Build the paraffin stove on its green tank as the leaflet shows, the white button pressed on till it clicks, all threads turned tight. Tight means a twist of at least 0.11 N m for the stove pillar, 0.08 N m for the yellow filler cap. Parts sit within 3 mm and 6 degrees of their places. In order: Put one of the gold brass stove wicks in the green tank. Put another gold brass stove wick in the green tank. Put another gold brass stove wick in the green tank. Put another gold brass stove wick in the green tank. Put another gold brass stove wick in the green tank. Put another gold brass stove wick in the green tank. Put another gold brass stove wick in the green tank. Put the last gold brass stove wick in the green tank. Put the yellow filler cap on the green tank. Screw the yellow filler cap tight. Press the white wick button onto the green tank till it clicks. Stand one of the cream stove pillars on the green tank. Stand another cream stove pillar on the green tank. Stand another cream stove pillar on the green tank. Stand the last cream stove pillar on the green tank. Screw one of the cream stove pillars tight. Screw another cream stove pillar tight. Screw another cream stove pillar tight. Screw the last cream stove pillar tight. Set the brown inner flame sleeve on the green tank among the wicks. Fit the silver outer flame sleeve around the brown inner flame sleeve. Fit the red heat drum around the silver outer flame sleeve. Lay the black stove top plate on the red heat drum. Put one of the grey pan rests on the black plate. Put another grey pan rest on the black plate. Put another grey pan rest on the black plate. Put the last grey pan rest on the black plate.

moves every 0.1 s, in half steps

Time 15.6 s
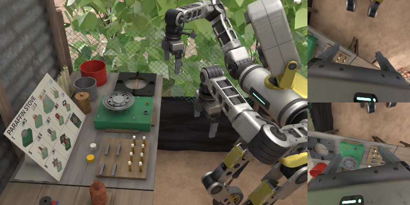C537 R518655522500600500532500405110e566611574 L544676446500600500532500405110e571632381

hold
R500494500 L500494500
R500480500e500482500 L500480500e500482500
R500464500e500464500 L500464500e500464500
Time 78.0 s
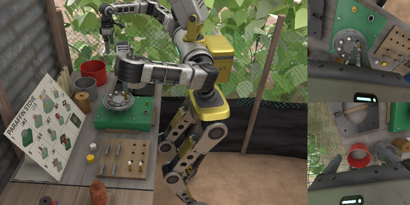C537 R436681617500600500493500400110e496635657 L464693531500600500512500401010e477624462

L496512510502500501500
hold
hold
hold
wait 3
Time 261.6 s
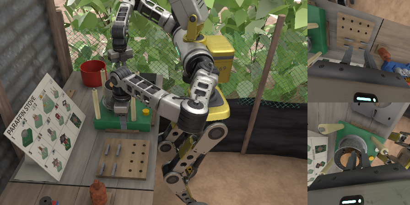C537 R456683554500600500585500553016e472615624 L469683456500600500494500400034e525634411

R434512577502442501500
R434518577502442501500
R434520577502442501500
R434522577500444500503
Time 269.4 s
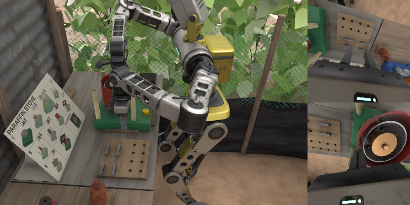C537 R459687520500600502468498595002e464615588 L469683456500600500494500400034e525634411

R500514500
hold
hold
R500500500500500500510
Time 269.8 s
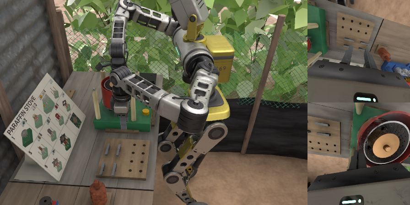C537 R459689519500600502468498595002e464616588 L469683456500600500494500400034e525634411

hold
hold
hold
hold
hold
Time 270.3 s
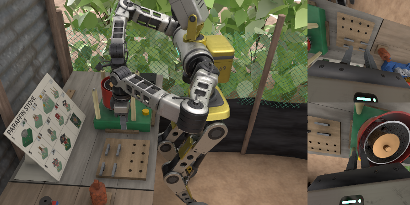C537 R459689519500600502468498595012e464616588 L469683456500600500494500400034e525634411

R500484500
R501468503500500500504
R503462518500504500500
R506466539500506500509
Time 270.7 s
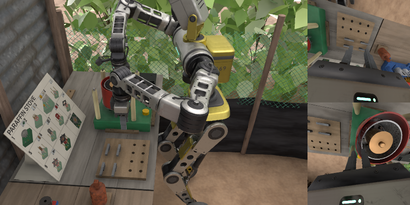C537 R460684521500600502469498595016e465614590 L469683456500600500494500400034e525634411

R509476569500512500500e513474567
R513486590500516500509
R513494602500516500500
R513500604500518500510
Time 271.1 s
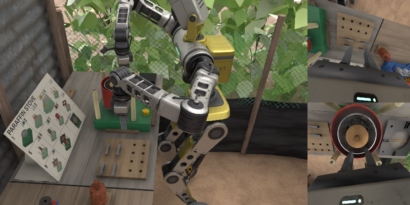C537 R463680542500600501481499598044e468610608 L469683456500600500494500400034e525634411

R513504604500518500500
R513510604501518498509
R514518603501516498500
R514528600500516500507e549524591
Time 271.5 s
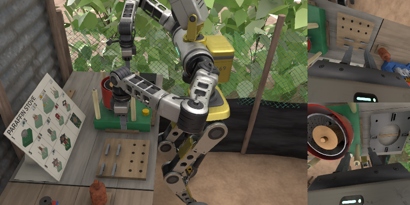C537 R466683564500600501494499600060e477613631 L469683456500600500494500400034e525634411

R513544593500516500500
R511558584500514500505
R510574572500512500500
R509586557501510498500
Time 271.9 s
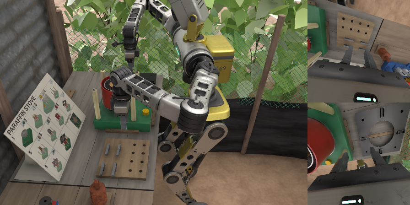C537 R468695580500600500503500600065e487622647 L469683456500600500494500400034e525634411

R505594541503506499500e509556527
R503598530502504501500e503566518
R503594518500504500500e496562507
R501584510500502500503
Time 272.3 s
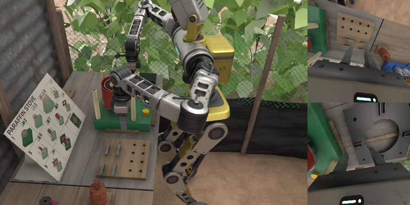C537 R469715587501600500507500600065e488635651 L469683456500600500494500400034e525634411

R499564502
R500544500
R500522500e497516498
Re502512501
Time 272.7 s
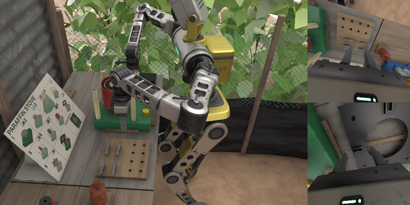C537 R469726587501600501507499600068e486640650 L469683456500600500494500400034e525634411

hold
hold
hold
R500524500
R501548498499500502500
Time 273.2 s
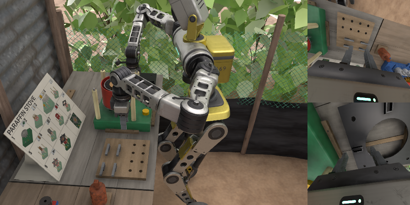C537 R469728587500600501507499600068e485642650 L469683456500600500494500400034e525634411

R503554499
R502544501e498532496
R500524500e502522501
R500508500498502499500e505512503
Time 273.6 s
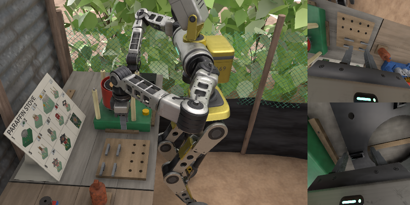C537 R470737587500600500507500600068e484648649 L469683456500600500494500400034e525634411

Re503504502
R500500500500500500476
hold
hold
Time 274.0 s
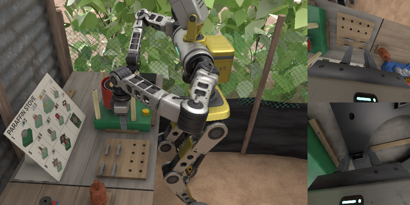C537 R470737587500600500508500600052e485648649 L469683456500600500494500400034e525634411

hold
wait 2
R500472500
R500442500
R498412499
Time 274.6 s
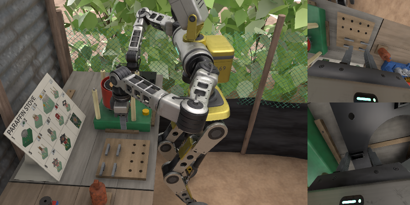C537 R470733587500600498508502600052e487646651 L469683456500600500494500400034e525634411

R499394494e514454511
R498388492e511452509
R497392489e507458504
R496394483e499460497
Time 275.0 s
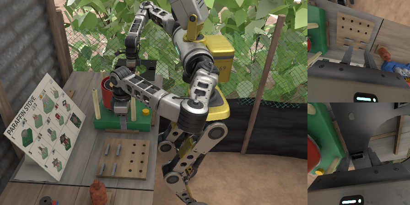C537 R469708585500600499508501600052e490637653 L469683456500600500494500400034e525634411

R493394477e489454484
R490398466
R488406455
R484420441
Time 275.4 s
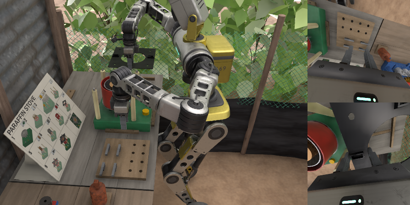C537 R467687578500600499508501600052e486627648 L469683456500600500494500400034e525634411

R483438428
R480460415502500501500
R477478404e444464404
R476488398e448470398
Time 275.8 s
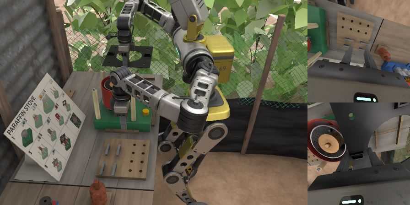C537 R463677560500600499508501600052e474619632 L469683456500600500494500400034e525634411

R474492397e454480395
R475492395e462486394
R474492397e470490392
R474494397
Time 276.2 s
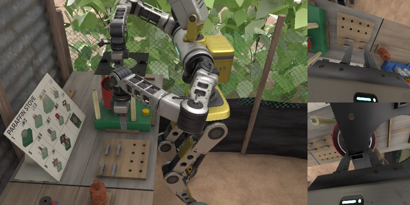C537 R457676537500600499508501600052e466616609 L469683456500600500494500400034e525634411

R475496400
R477502408
R481508425
R485514451
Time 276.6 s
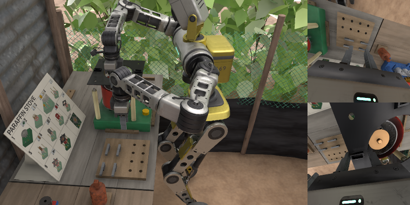C537 R453677517500600499508501600052e463618589 L469683456500600500494500400034e525634411

R491518476
hold
R497502501
hold
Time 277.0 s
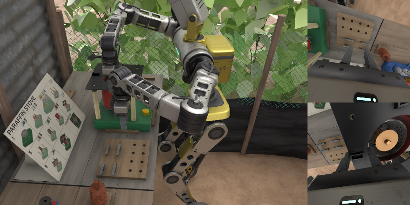C537 R451679514500600498508502600052e463619586 L469683456500600500494500400034e525634411

R499498502504500500500
hold
R502496501504500500500
hold
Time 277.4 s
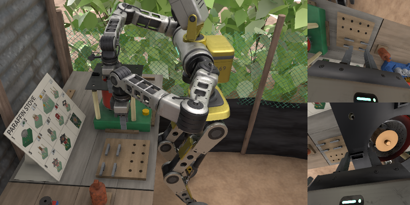C537 R451679514500600499508501600052e463619586 L469683456500600500494500400034e525634411

R501498503504500500500
hold
hold
R499506502506500499500
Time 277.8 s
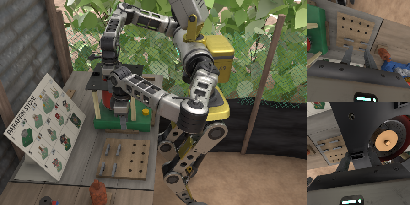C537 R451680514499600500508500600052e463619585 L469683456500600500494500400034e525634411

R499516502
R499520502504500498500
R502516501
R502514501
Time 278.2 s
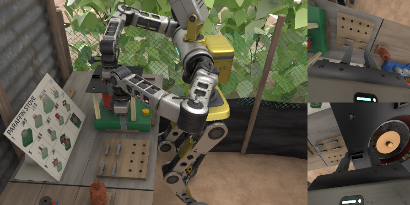C537 R451684514501600501508499600052e462621585 L469683456500600500494500400034e525634411

R500512500
R499506502
hold
R502498501
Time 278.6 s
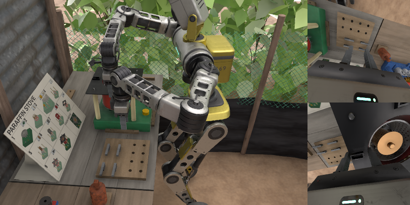C537 R451686514500600500508500600052e462622585 L469683456500600500494500400034e525634411

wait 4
R502498504
hold
hold
R502502501500500500512
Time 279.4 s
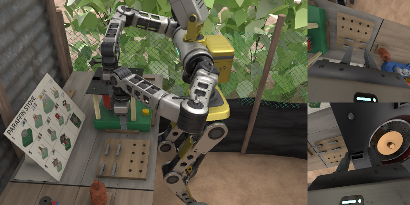C537 R451686514500600500508500600052e462622585 L469683456500600500494500400034e525634411

hold
hold
hold
hold
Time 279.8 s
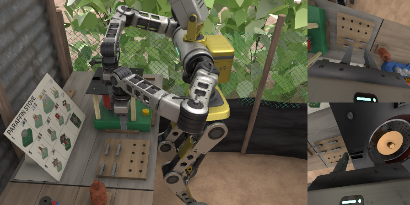C537 R451686514500600500508500600064e462622585 L469683456500600500494500400034e525634411

hold
R499482502 L490516508500480500500
R498464503 L478534517500460500497e473496509
R496454518 L468548525500444500500e461498514
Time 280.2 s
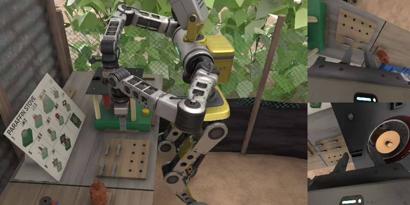C537 R451682515500600500508500600064e462621586 L467687458501600500509500400031e522633412

R493454538 L464554527499434502500e458504514
R489464568 L463560529500428500500e455510517
R486476592 L462560531502428501500e451510522
R485486605 L461560533501428503500
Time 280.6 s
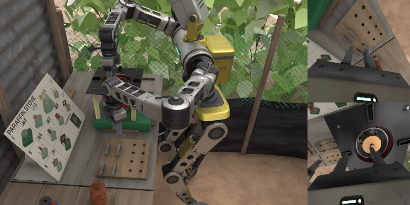C537 R449674528500600500508500600064e464617599 L459699464501600500557499418031e512635417

R485494608 L462560531499428502496
R483500607 L463562529500428500500
R483504607e527506589 L463564529502428501495
R483506607 L463566529501430503500
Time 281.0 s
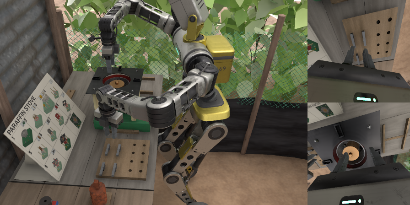C537 R446674552500600500508500600064e469618620 L451713471501600500591499459026e501639423

R483508607 L467566527499436502500
R483512607 L477556519500456500500
R485512605 L487540510502476501500
R485512605 L496520502
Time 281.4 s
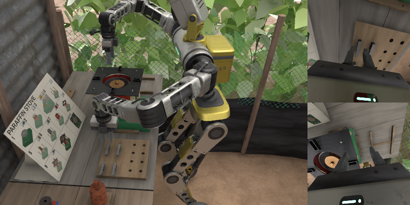C537 R443676572500600500508500600064e478623638 L446724475501600500600499490026e495645429

R485510605
R483510607e551518555 L500500500500500500500
R482512606
R483512604
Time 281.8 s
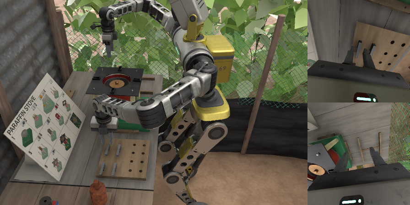C537 R440678596500600500508500600064e489628651 L446726475500600500600500493026e495646429

R485512597
R488508577
R492504556
R496502530
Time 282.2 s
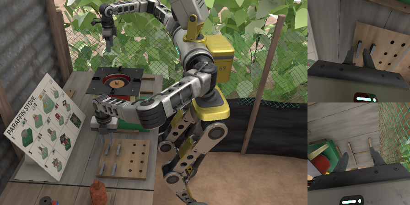C537 R437680616500600500508500600064e496632656 L446726475500600500600500493026e495646429

hold
hold
hold
hold
hold
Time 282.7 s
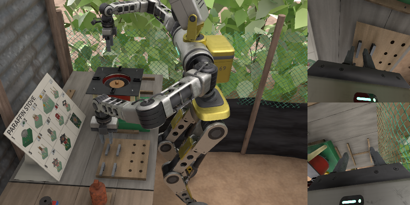C537 R437681617500600500508500600064e496632657 L446726475500600500600500493026e495646429

R499498497
hold
R498500499
hold
hold
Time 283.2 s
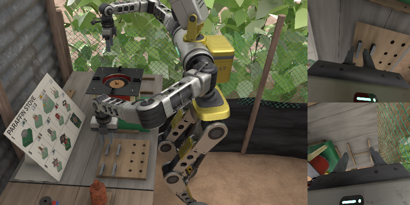C537 R436680617500600500508500600064e496632656 L446726475500600500600500493026e495646429

L502520501
L502538501
L503544499
L502536501
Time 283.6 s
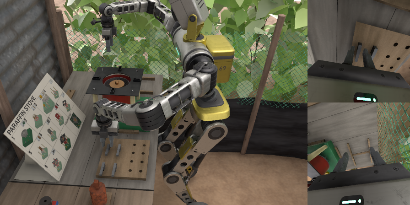C537 R436680617500600500508500600064e496632656 L446732475500600500600500493026e494649430

L502520501
hold
L500500500
L500500500500500500480
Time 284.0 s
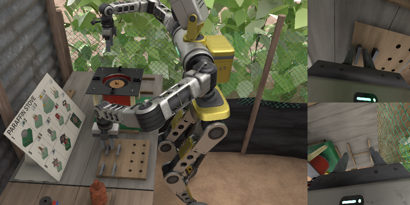C537 R436680617500600500508500600064e496632656 L446735475500600500600500493026e494650430

hold
hold
hold
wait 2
L500476500
